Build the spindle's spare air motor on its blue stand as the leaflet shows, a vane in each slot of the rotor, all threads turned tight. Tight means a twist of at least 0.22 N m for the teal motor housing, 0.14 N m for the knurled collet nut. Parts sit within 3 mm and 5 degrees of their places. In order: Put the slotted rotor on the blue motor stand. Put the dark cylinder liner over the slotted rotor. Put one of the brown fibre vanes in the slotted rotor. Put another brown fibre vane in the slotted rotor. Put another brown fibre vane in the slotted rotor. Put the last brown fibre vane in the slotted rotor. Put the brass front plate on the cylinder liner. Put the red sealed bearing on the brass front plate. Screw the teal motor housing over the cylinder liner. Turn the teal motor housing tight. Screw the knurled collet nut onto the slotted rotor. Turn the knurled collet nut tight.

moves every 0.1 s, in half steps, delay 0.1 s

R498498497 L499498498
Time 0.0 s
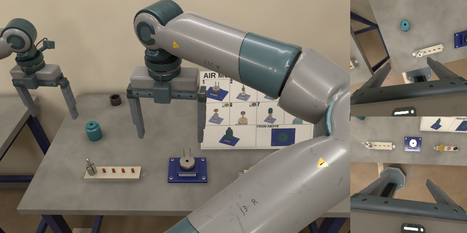C540 R488613366500600500599500485128e553561313 L393636418500600500599500485128e315589394

B503500498
B512501493
B523502486
R500502507 B533503479
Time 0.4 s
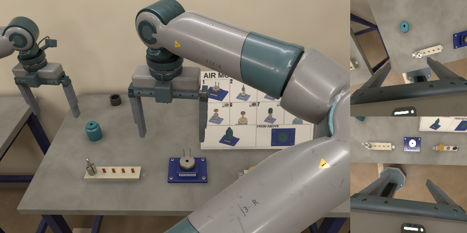C540 R490612368500600501599500483128e554561314 L397635422500600500599500483128e318589401

B541503475
B547503472
B548502471
B546502471
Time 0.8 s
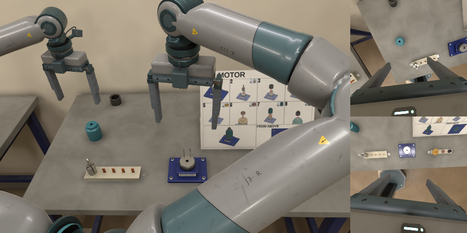C540 R500613382500600500597500475128e559561321 L412636442500600500597500475128e331589426

B541503474
B534503478
B525502484
B514501492
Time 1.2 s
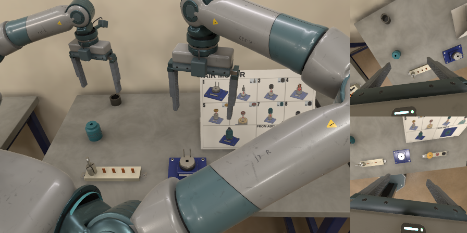C540 R509613390500600500595500469128e564561325 L425636456500600500595500469128e343589446

hold
hold
hold
hold
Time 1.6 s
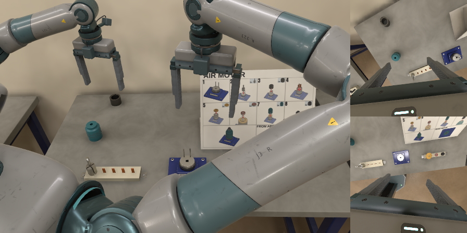C540 R510612389500600501595500468128e564560326 L425635456500600500595500469128e344589447

hold
hold
hold
hold
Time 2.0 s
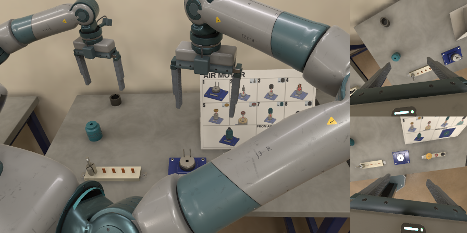C540 R510613390500600500595500468128e564561326 L426636457500600500595500469128e344589447

R503506498 L495502487
R515520503500502500494 L491512477500500500488e489494497
R536544509500504500500 L485526455
R553566515500506500493 L479538433500500500474
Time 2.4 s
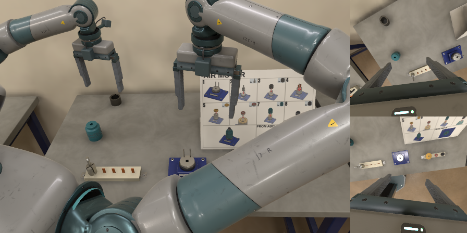C540 R513617391500600500594500467114e565563326 L424638453500600500595500469102e342588447

R571588518500508500500 L471550408
R584602520499510498490e531564482 L467560389500500500478
R591612521501514497500e528566481 L463566378
R592614522502514499490e526566480 L461568374499500498480
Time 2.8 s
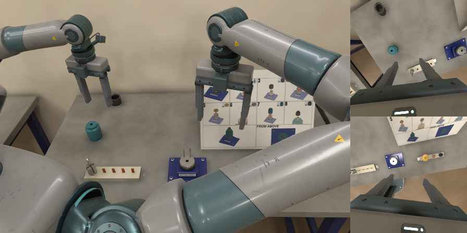C540 R527634394500600500592500461094e570573323 L419648435500600501595501469061e337592447

R595616523502516499500e523566484 L460568373
R596616525502516499490e519560489 L461570374497500499486
R595616523502516499500 L463570382
R593616524501516497493 L467570396497500502494
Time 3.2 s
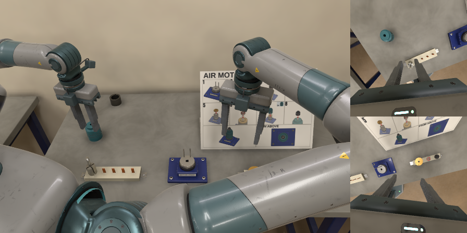C540 R541651398499600500589501454085e574584320 L414658418500600501595500469041e334597447

R582618521501516497500 L475568422
R568616518501514497495 L482564446e510540506
R548612511502512499500 L489552469
R530606508503510498497 L494536485
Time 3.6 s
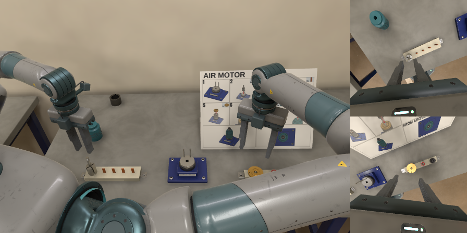C540 R554673401499600499585500447069e576592320 L411670407499600500595501469035e337604448

R515596503e502530515 L496520493
R505582501502506499500
R500562500502504499500
R497542499
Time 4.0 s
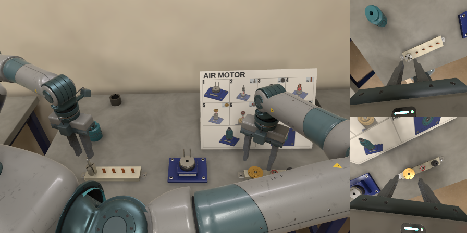C540 R555685402500600500583500444070e576597322 L410672407499600500595500469035e337605448

R497522499
hold
hold
hold
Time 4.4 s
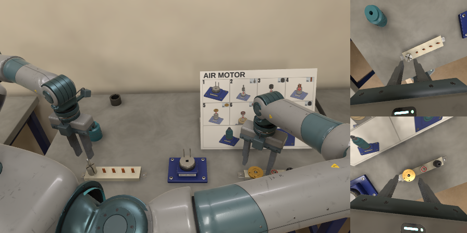C540 R555688402500600500583500444070e576598322 L410672407499600500595500469035e337605448

hold
hold
R497496499
R496494498 L496498498
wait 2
R497496499
hold
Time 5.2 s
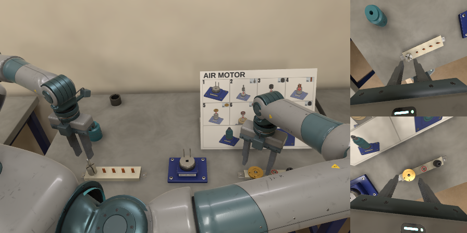C540 R555688402500600500583500444070e576598322 L410672407499600500595500469035e337605448

L497498499
L497500499
L497506499
L498516501
L498530501
L498542501
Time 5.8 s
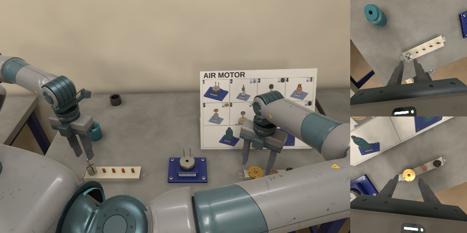C540 R555688402500600500583500444070e576598322 L410675407499600500595501469035e336607448

L498548501
L497548499
L497538499
L497528499
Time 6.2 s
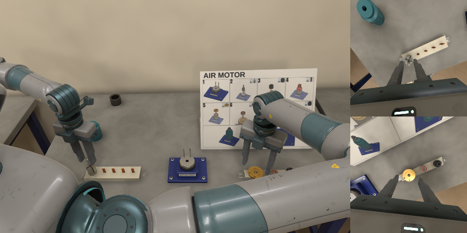C540 R555688402500600500583500444070e576598322 L410682407499600500595501469035e336614448

L499514498
L499506498502500499465
hold
hold
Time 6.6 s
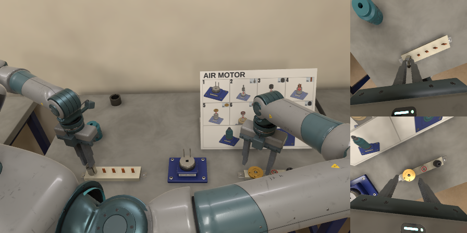C540 R555688402500600500583500444070e576598322 L411684407500600500595500469009e336615448

hold
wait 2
L497488499
L497472499
L497444499
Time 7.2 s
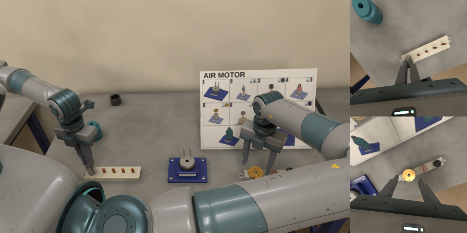C540 R555688402500600500583500444070e576598322 L410682407500600500595500469009e336614448

Re499498505 L503422498e504438502
L530412499e532428507
L563416500
L600434501
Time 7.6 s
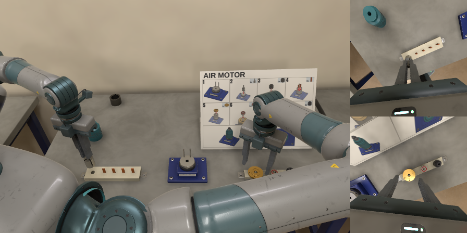C540 R555688402500600500583500444070e576598322 L414670408500600500595500469009e341604449

L628450501
L643462502
L649466501e640476497
L649468501e639480488
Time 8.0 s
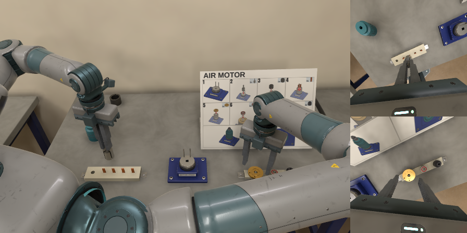C540 R555688402500600500583500444070e576597322 L437663408499600500595501469009e363599449

L650468502e635480481
L650470502e633480473
L651468504
L652470501
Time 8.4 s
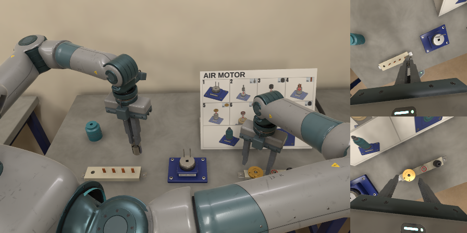C540 R555688402500600500583500444070e576597322 L462658408499600500595501469009e386595445

L652474501
L648482499
L639494500
L609518501
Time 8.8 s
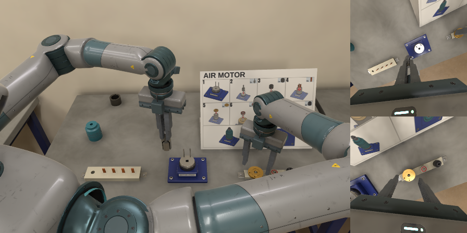C540 R555688402500600500583500444070e576597322 L486655408499600500595501469009e407593436

L574544503
L537562504
L512566505501500497500
L502554503
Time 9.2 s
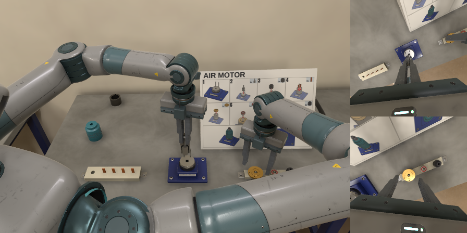C540 R555688402500600500583500444070e576597322 L496664409499600500595501469009e415599433

L498538501
L498522501
hold
hold
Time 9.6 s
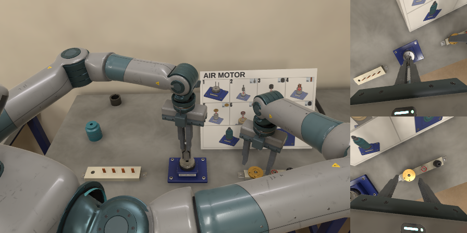C540 R555688402500600500583500444070e576597322 L496669409500600500595500469009e415602433

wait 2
L496498498
L497502499
L497506499
L497508499
